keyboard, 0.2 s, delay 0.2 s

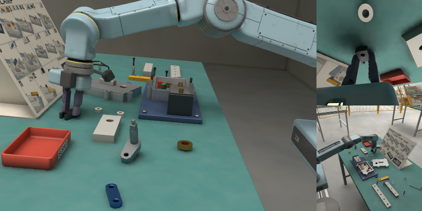R -178 297 818, -7 99 -12, 86 0 -51, 23. Base. Camera 317, 3 31 95, 100 -8 0

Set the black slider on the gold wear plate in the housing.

> d19 r26 w14 q2 x10
